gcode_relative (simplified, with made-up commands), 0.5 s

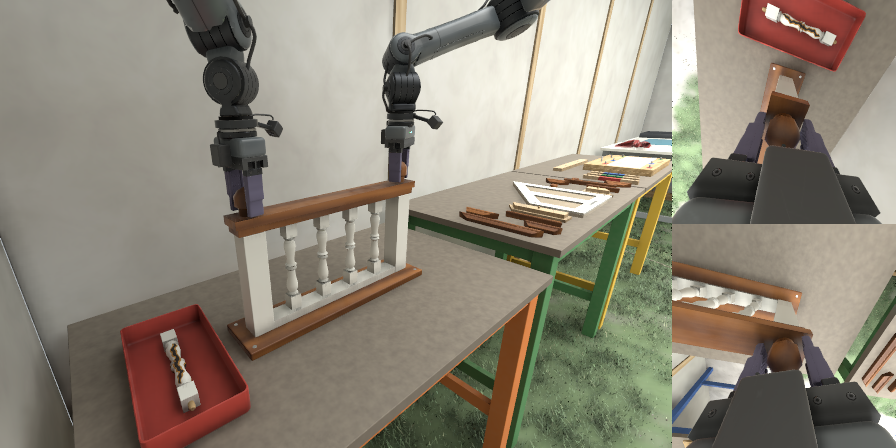R 442 -130 284, 0 0 -100, 39 -92 0, 51. L 443 290 285, 0 0 -100, 99 10 0, 51. Base. Camera -111 524 451, 74 -59 -33, -63 -78 -2

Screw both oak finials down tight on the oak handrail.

T1 G91 G1 X-0.5 Y-0.3 Z0.2 A0.0 B0.0 C58.0 S50.6
T2 G91 G1 X-0.5 Y-0.5 Z0.3 A0.3 B-0.2 C58.3 S50.7
